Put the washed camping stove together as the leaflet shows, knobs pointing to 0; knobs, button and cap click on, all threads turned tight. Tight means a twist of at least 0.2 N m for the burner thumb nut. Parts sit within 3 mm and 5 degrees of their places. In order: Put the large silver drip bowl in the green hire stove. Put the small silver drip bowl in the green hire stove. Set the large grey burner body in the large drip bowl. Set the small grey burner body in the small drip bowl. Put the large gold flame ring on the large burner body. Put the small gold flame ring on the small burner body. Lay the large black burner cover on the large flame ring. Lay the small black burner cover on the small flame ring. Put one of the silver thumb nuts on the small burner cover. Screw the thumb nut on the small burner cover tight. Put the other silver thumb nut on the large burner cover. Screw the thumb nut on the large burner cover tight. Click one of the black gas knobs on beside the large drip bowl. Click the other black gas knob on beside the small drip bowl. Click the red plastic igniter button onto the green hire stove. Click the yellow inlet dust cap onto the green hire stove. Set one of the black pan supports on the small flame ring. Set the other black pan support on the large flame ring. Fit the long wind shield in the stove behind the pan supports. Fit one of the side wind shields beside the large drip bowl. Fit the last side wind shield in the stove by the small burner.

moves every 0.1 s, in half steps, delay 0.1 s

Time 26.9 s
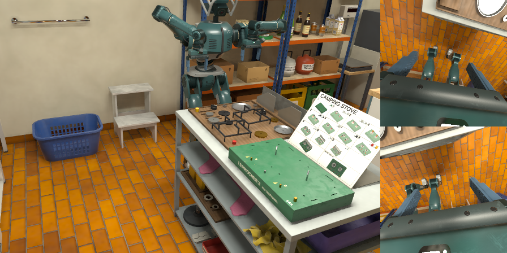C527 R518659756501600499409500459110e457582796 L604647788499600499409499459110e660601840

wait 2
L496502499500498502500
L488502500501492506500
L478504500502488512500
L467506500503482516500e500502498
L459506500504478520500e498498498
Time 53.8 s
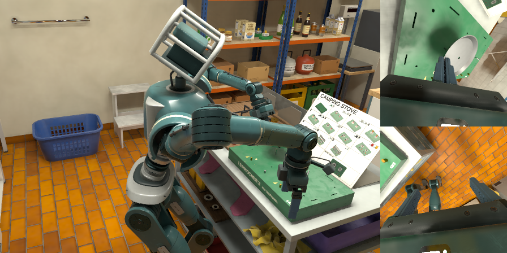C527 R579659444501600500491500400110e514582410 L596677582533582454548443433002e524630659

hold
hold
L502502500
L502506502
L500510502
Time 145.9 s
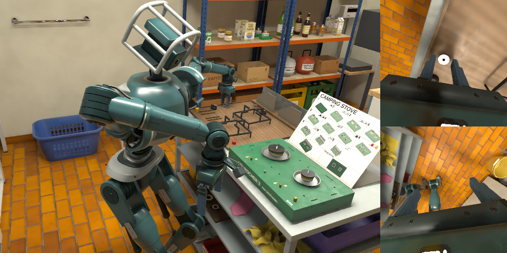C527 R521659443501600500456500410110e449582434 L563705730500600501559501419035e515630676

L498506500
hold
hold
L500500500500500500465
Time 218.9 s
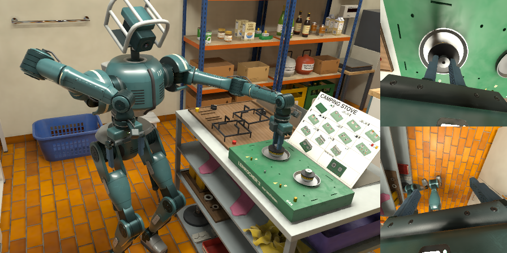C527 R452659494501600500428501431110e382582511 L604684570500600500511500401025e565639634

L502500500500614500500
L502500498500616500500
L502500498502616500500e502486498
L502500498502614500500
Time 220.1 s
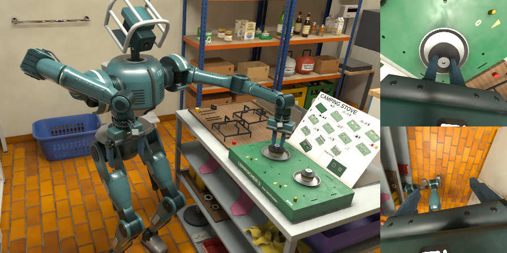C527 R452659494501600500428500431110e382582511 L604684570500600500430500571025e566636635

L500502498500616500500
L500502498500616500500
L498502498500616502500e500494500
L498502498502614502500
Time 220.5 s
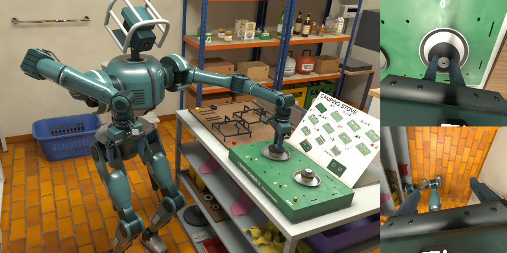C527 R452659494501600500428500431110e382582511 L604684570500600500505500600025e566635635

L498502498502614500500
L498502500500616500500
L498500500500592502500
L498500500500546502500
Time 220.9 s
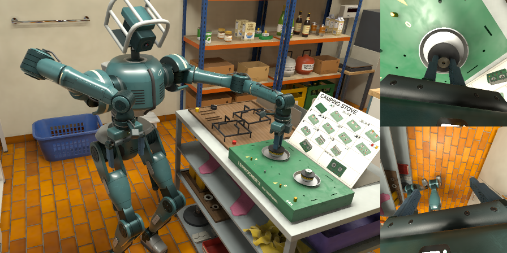C527 R452659494501600500428500431110e382582511 L604684570501600500573500568025e566635635

hold
hold
L500500500500500500510
L500500500500500500508
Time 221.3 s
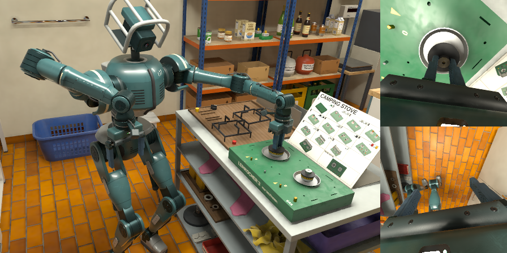C527 R452659494501600500428500431110e382582510 L604684570500600500577500564029e566635635

hold
hold
L500500500500492500500
L500500500500454500500e500492502
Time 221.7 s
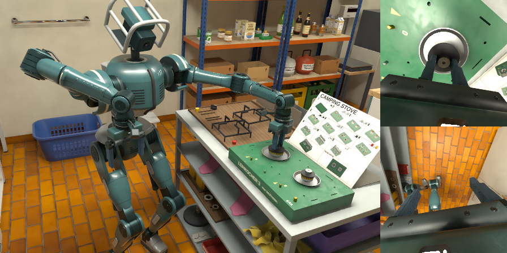C527 R452659494501600500428500431110e382582511 L604684570500600500575500566033e566635635

L500500500500412500500
L500500500500390500500
L500502500500386500500
L500502500500386500500
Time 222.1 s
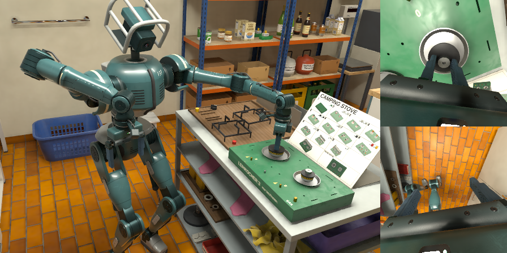C527 R452659494501600500428500431110e382582511 L604685570500600500515500599033e566635634

L500500500500386500500
L500498500500384500500e498500502
L500500500500386498500
L500500500500386498500
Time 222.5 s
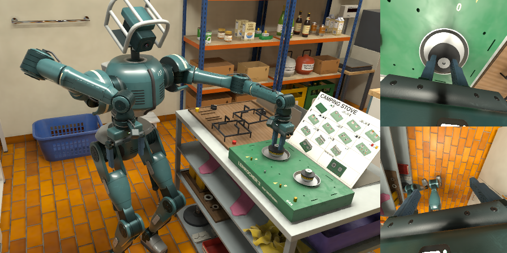C527 R452659494501600500428500431110e382582511 L604684570500600500438500578033e566636634

L498500500498386500500
L500500500498386500500
L500500500500386500500e500500498
L500500500500384500500
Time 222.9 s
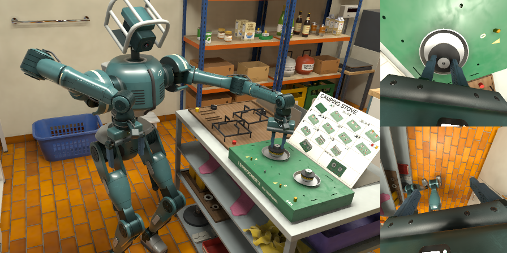C527 R452659494501600500428500431110e382582511 L604684570500600500400500508033e565637635

L500500500500384500500
L500500500500386500500
L500500500500386500500e500502498
L500500500498386500500
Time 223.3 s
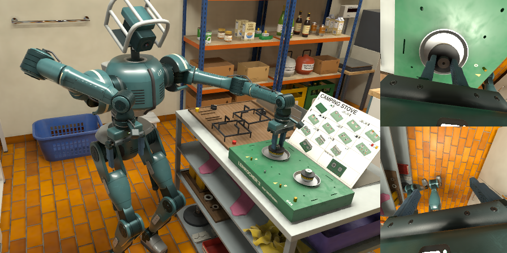C527 R452659494501600500428500431110e382582510 L604684570500600500427500432033e565638634

L500500500498386500500
L500500500500386500500
L500500498500386500500e500500498
L500500500500384500500
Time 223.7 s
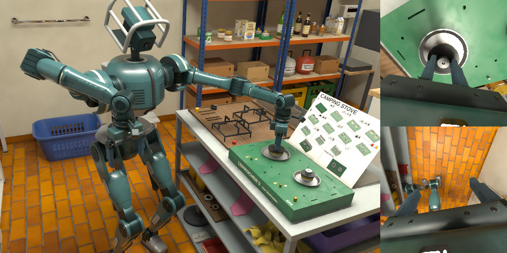C527 R452659494501600500428500431110e382582511 L604684570500600500500500400033e565639634

L500500502500384498500
L500500500500386498500
L500500498498386500500
L500500500498386500500e500502500
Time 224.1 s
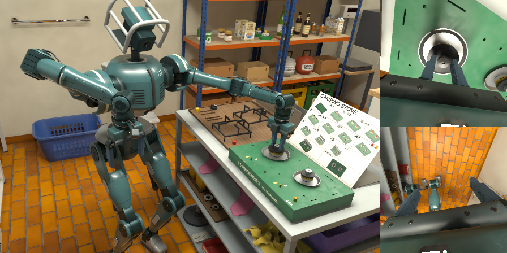C527 R452659494501600500428501431110e382582511 L604684570500600500573500432033e565640633

L500500502500386500500
L500498500500384500500
L500500500500392500500
L500500500500432500500
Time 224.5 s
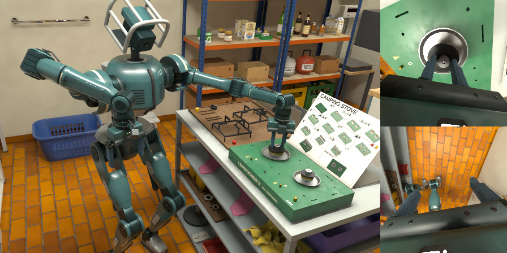C527 R452659494501600500428500431110e382582511 L604684570500600500600500506033e565641633

L500502500500474500500
hold
hold
L500500500500500498467
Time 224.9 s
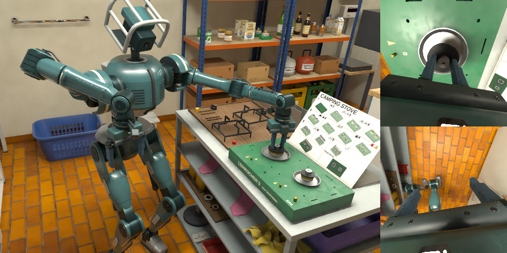C527 R452659494501600500428500431110e382582511 L604685570500600500598500517033e564642633

hold
L500500500500500500500
hold
L500500500500508500500
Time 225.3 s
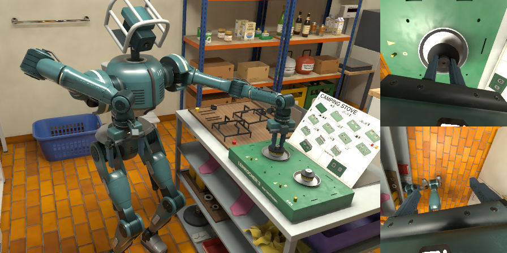C527 R452659494501600500428501431110e382582511 L604684570501600500598499518025e564642633

L500500500500546500500
L500500500500588500500
L500500500500610500500e505486503
L500500500500614500500
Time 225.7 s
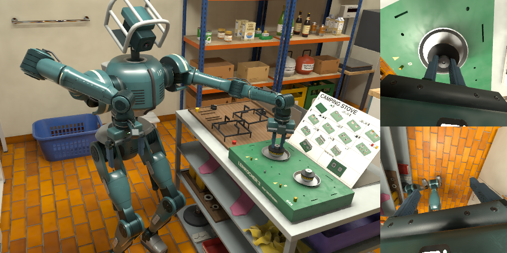C527 R452659494501600500428500431110e382582511 L604684570501600500594499467025e565641634

L502500500502614500500
L502500500502614500500
L502500500502614500500
L502500500500614500500
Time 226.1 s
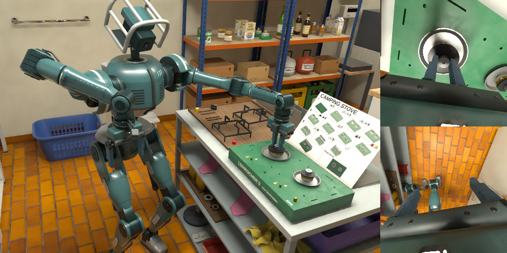C527 R452659494501600500428501431110e382582511 L604685570501600500540500408025e565640634

L502500500502614500500
L502500500502614500500e502488500
L502500500502614500500
L502500498502614500500
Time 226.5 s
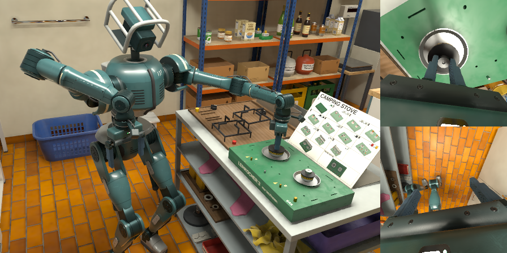C527 R452659494501600500428500431110e382582511 L604685570500600500460500408025e565638635

L502500498500614500500
L502500498500616500500
L502500498500616500500
L502500498500614500500e500490502
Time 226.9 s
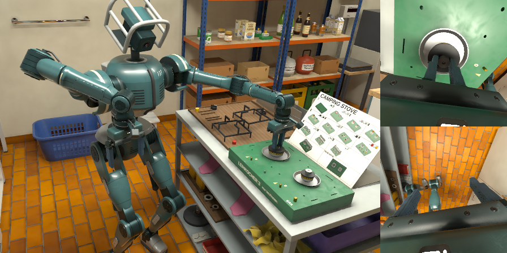C527 R452659494501600500428500431110e382582511 L604685570500600500406500467025e565638635

L502500498500614500500
L500500498500614500500
L500500498500616500500
L500500498500614500500
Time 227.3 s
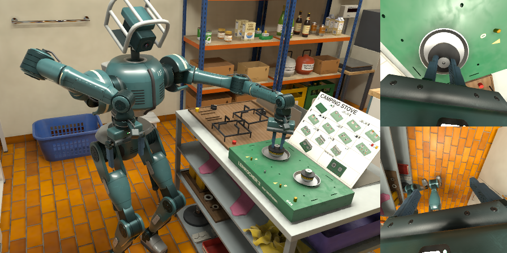C527 R452659494501600500428500431110e382582511 L604685570500600500411500547025e566637635

L500500498500614500500e502492498
L500500498502614500500
L500500498502616500500
L500500498500616500500
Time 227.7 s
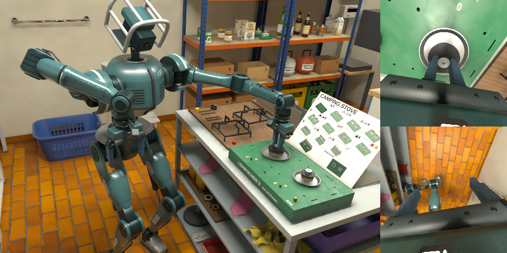C527 R452659494501600500428500431110e382582510 L604685570501600500473500596025e566635635

L498500498500614500500
L498500498500614500500e502494500
L498500498502614500500
L498500500502608500500
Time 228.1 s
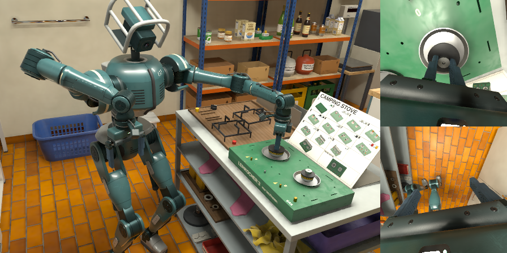C527 R452659494501600500428500431110e382582511 L604685570501600500552500585025e566635635

L498500500502570500500
hold
hold
hold
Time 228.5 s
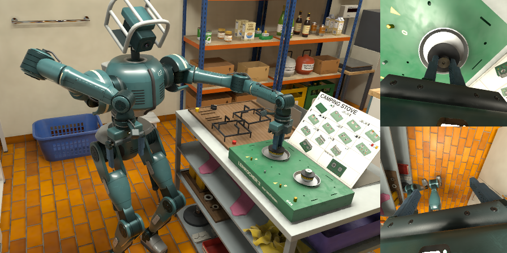C527 R453659494501600500428500431110e382582511 L604685570501600500576500565025e566635635

L500500500500500500510
L500500500500500500508
hold
hold
L500500500500474500500
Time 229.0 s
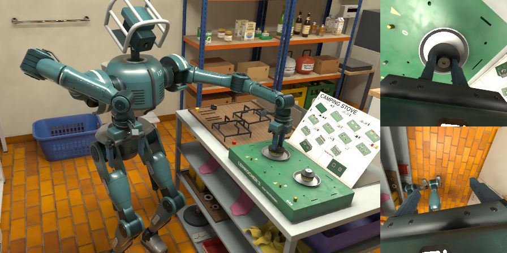C527 R452659494501600500428500431110e382582511 L604685570501600500576500565033e566635635

L500500500500430500500
L500500500500398500500e501498496
L500500500500388500500
L500500500500386500500
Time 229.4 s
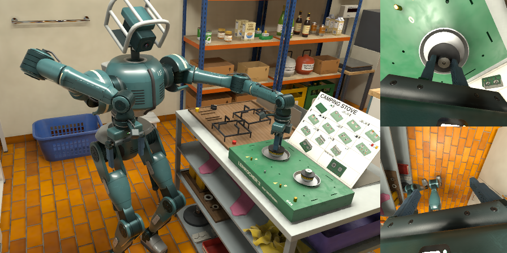C527 R452659494501600500428500431110e382582511 L604685570501600500534500594033e566635635

L498500500500386500500
L500500500500386500500e500500498
L500500500498386500500
L500500500498384500500
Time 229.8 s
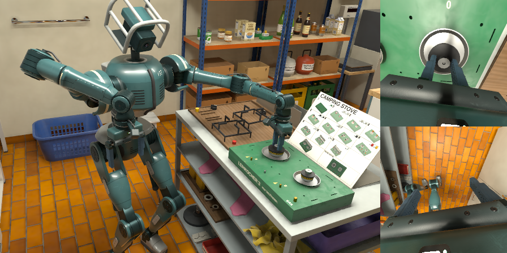C527 R452659494501600500428500431110e382582511 L604685570500600500455500589033e566636635

L500500502500384500500
L500500500500386500500
L500500500500386500500e500502498
L500500500500386500500
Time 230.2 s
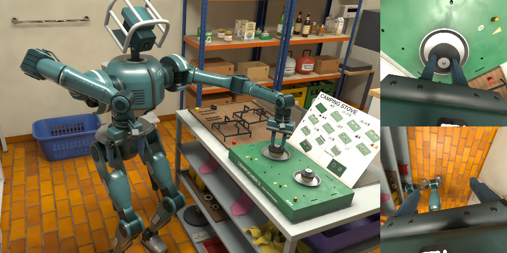C527 R452659494501600500428500431110e382582511 L604685570500600500404500527033e565637634

L500500500500386500500
L500500500500386500500e500502498
L500500500500386500500
L500500500498384500500
